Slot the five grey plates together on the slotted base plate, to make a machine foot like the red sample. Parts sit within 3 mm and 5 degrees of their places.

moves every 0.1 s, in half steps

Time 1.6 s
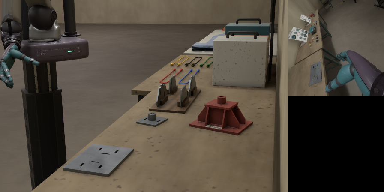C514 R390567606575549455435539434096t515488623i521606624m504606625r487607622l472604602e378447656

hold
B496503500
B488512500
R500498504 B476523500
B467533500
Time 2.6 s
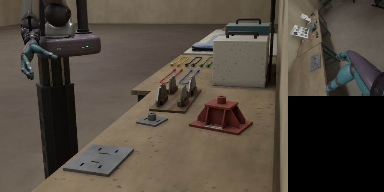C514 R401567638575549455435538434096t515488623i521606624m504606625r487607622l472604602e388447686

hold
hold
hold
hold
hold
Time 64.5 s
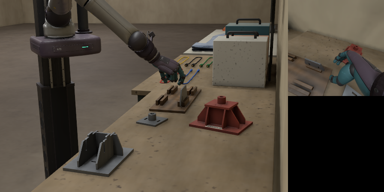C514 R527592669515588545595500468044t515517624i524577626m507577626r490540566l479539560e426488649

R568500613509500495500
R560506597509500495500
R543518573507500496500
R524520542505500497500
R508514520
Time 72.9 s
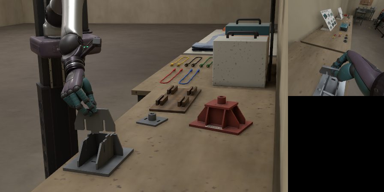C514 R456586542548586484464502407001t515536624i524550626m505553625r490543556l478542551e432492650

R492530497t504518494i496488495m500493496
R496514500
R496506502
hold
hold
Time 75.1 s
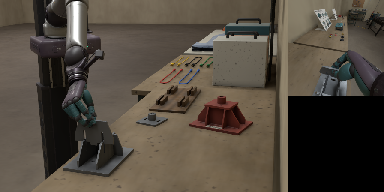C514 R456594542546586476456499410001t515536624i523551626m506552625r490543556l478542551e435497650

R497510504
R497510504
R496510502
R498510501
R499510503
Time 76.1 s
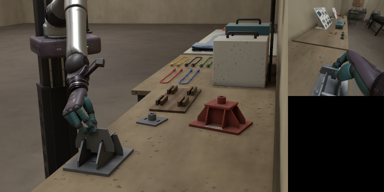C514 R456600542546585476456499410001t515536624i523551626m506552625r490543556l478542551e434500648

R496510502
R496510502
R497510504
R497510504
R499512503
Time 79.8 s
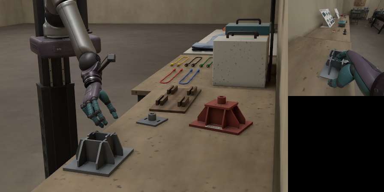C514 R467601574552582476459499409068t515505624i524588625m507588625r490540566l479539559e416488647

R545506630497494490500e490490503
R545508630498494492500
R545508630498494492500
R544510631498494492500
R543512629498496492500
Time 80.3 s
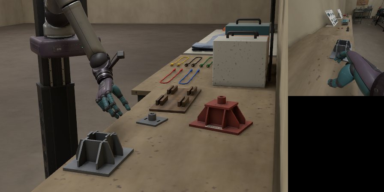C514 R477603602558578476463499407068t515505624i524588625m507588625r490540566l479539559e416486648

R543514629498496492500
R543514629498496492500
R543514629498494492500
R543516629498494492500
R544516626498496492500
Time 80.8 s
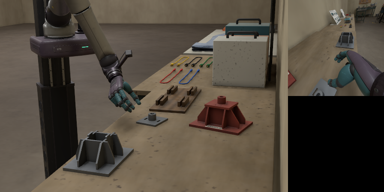C514 R487606630563574477466500406068t515505624i524588625m507588625r490540566l479539559e426492648

R541518621498496492500
R532524596496496493500e555558501
R521530566
R509524534498498496500
hold
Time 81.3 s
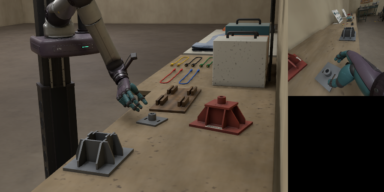C514 R493611646567571477468500405068t515505624i524588625m507588625r490540566l479539559e437503649

R497502504
hold
hold
R515514494t500505500i500495500m500495500
R530530489
R538538487t500505500i500495500m500495500
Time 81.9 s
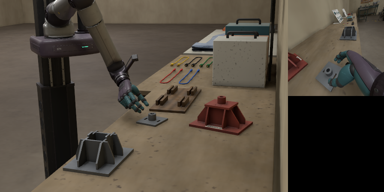C514 R496614646567571477468500405061t515508624i524584625m507585625r490540566l479539559e439506649

R535538489t500505500i500495500m500495500
R528532492i500495500m500495500
R523528492t500504500i500495500m500495500
R513518495t500504500i500495500m500495500
Rt500504500i500495500m500495500
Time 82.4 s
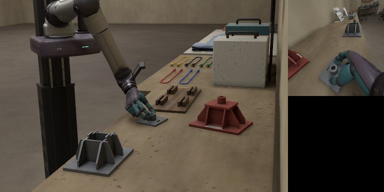C514 R502621643567571477468500405048t515514624i524577625m507577625r490540566l479539559e443512649

Rt500504500i500495500m500495500
Rt500504500i500495500m500495500
Rt500504500i500495500m500495500
Rt500504500i500495500m500495500
Rt500504500i500495500m500495500
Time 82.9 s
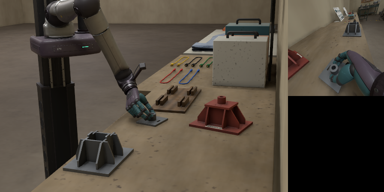C514 R502621643567571477468500405034t515520624i524569625m507569625r490540566l479539559e443513649

Rt500505500i500495500m500495500
Rt500505500i500501500m499500500
Rt500505500i500501500m500501500
Rt500503499i499496499m500497499
Rt501510498i499490498m500492498r500501498l500500498
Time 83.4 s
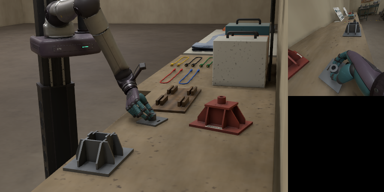C514 R502621643567571477468500405028t515525625i524569626m507568626r490540566l479539559e443513649

Rt501517495i498487497m499488496r500500497
Rt502520494i498487497m499488496l501500497
Rt502521494r500500497
Rr500500497l501501498
Ri499487496r500500497l500500498
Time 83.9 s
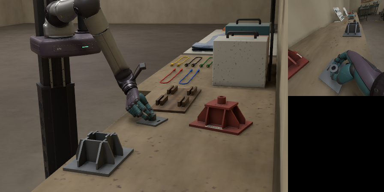C514 R502621643567571477468500405025t515526624i524566626m506566625r490540561l479540556e443513649

Rr500500497l500500498
hold
R498496501r500501497l500501498
R498484501
R498470501
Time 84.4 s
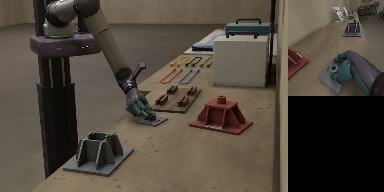C514 R502621643567571478468500405025t514526624i525565626m506565625r491541557l479540553e443512650

R498456501r499501499l500501498
R497452499
R496462500
Rr500502499
hold
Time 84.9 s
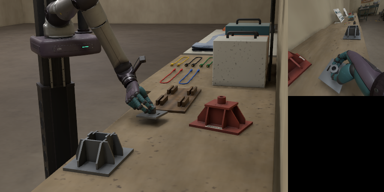C514 R502614643567571477468500405025t513526624i525565625m506565625r490543556l478541551e442506650

hold
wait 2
Rt505521494
R497494499
hold
hold
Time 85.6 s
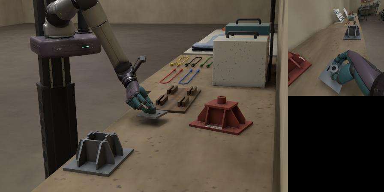C514 R502614643567571477468500405025t514526624i525565625m506565625r490543556l478541551e441506650

hold
R489478483
R479462464502498499500
R464452431502496499500
R451456411503494501500t506521493i497488496
R444460394501494502500
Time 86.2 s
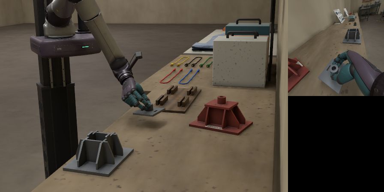C514 R498608633567571479470501405025t514526624i524565625m506565625r490543556l478541551e433497648

R444462389501492502500
R443464387501492502500
R441464387501492502500
R441464387501492502500t503522494
R441464387
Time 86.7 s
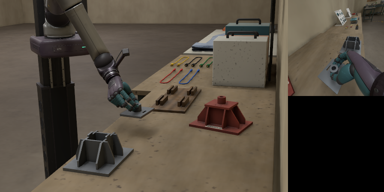C514 R486601609567572484475501403025t516525624i523565625m506564625r490543556l478541551e416488647

R443466387502494499500
R442466386502494499500
R442468386503492501500
R442470386501492502500
R443470387501492502500
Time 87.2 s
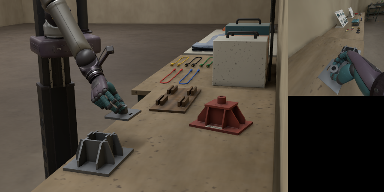C514 R475595584567573489481503402025t515525624i523565625m506565625r490543556l478541551e402487646

R441472387500494500500
R441472387500494500500
R442476386501494502500
R445480391501494502500
R450490400501494502500
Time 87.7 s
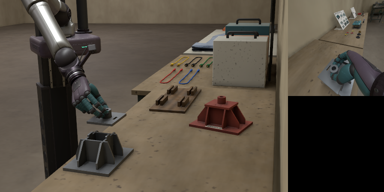C514 R463591559567574493486503401025t515525624i523565625m506565625r490543556l478541551e389496643

R462510432
R478526462
R492530489
R500522500
R499510503
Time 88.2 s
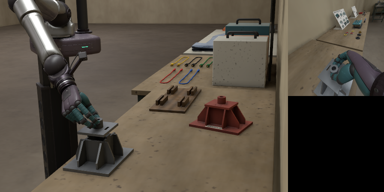C514 R458596549567574495488504401025t515525624i523565625m506565625r490543556l478541551e385507641

R500504504t503522494
hold
hold
hold
hold
hold
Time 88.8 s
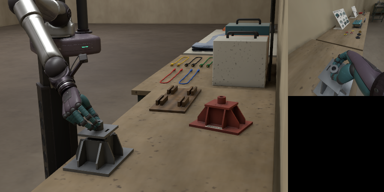C514 R458597550567574494488504401025t514525624i523565625m506565625r490543556l478541551e385508640

hold
R500494504
hold
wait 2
R499494503500498500500
R499498503498496501500
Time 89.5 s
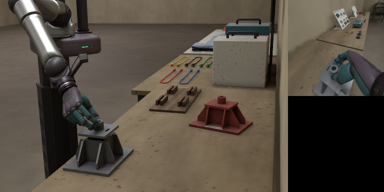C514 R459597550567574495488504401025t514525624i523565625m506565625r490543556l478541551e385508641

R498500501496496502500
R498502501496496502500
R500502500496496502500
R498504501
R499504503
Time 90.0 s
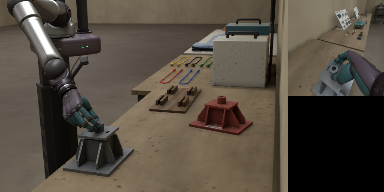C514 R459599550566575495491502400025t514525624i523565625m506565625r490543556l478541551e384511640

R499502503
R499502503
R499506503
R499508503
hold
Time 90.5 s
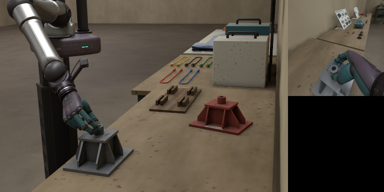C514 R459601550566575495491501400025t514525624i523565625m506565625r490543556l478541551e384512640

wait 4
R500498504t502511497i499494498m500495498
Rt499500500i500499500m500499500
Rt500498500i500502500m500502500
R499494503t500496500i500504500m500504500
R495480503t501491500i500510500m500511500r500499502l500499501
R487460505t501480499i500523499m500522499r500500504l500498505
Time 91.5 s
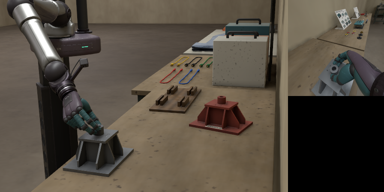C514 R459600550566575495491501400035t514520624i523571625m506570625r490543556l478541551e384512640

R473436505t501483500i500519500m501520500r500499504
R462416504t501490500m501512500r500497504
R453402504r500497504
R449398506r500499505l501500502
R454408506
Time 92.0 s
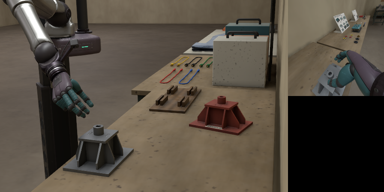C514 R451583550566575495491501400070t515504625i523589625m506589626r490540563l478539556e378499645

R463426506r500500502
R477454503r500500501l500500502
R490476503
Rl500500502
R499496503
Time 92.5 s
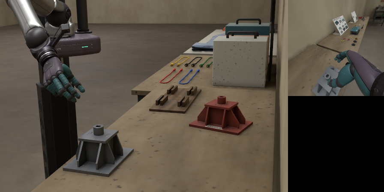C514 R446573551566575495491501400070t515504625i523589625m506589626r490540566l479539559e374492648

hold
hold
hold
hold
hold
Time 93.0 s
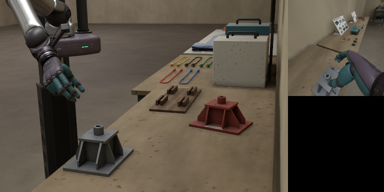C514 R445573551566575495491501400070t515504625i523589625m506589626r490540566l479539560e374492648

hold
hold
hold
hold
hold
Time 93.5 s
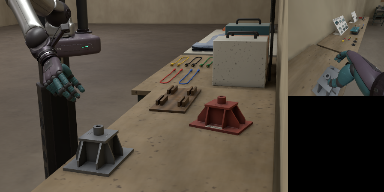C514 R446573551566575495491501400070t515504625i523589625m506589626r490540566l479539560e374492648

done
